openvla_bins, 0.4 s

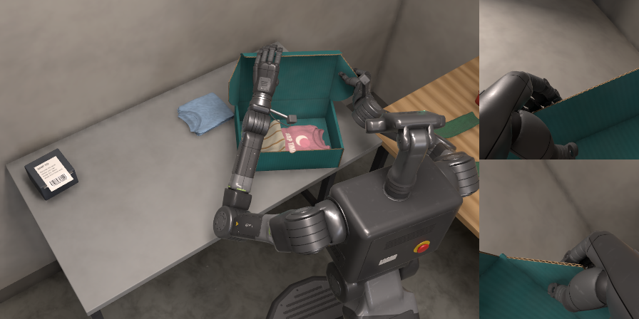R 338 -280 1856, -61 -42 67, 77 -49 40, 0, tips 15 40 124, 20 53 125, 4 53 125, -13 53 121, -27 53 109. L 117 -307 1753, 27 -66 70, -2 73 69, 50, tips 15 -14 124, 21 -79 125, 4 -79 125, -12 -80 122, -27 -85 108. Base. Camera 1560, 3 -60 -80

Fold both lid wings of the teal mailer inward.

128 128 128 128 128 128 0 128 128 128 128 126 127 128 128 128 128 128 128 130 127 128 125 141 111 112 133 130 134 128 128 128 128 128 128 128 128 128 128 128 128 128 128 128 128 128 128
